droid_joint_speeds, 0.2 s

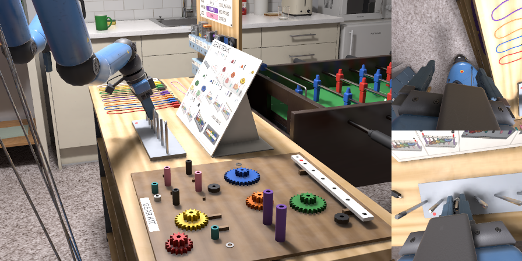R joints -44 17 76 -17 -83 59, 481 86 64, 33 -9 -94, -24 -97 1, 15. L joints 50 12 101 0 -113 -13, 349 538 154, 0 0 -100, 60 -80 0, 94. Torso joints 768. Base. Camera -214 -1207 524, 52 78 -34, 83 -56 -3

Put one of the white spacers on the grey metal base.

[-0.01, 0.02, -0.38, -0.02, 0.34, 0.11, 1.00, 0.00, 0.00, 0.01, 0.00, 0.00, 0.00, 0.00, 0.000, 0.000, 0.000, 0.00]
